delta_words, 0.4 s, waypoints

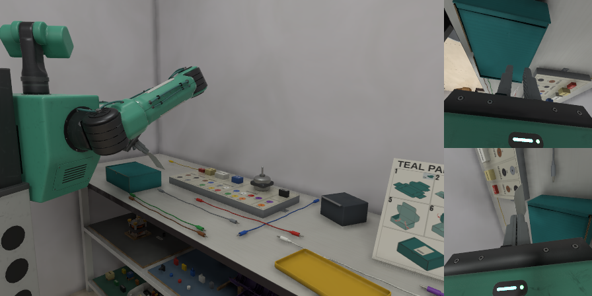R -333 287 1383, 55 67 50, -49 74 -46, 0. L -447 314 1576, 32 88 -34, 73 -1 68, 18. Base. Camera 1254, 0 19 98, 100 -1 0

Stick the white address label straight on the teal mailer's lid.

R left 92 down 9 away 87 tipleft 1 open 1 L right 0 tipaway 0 B500500500
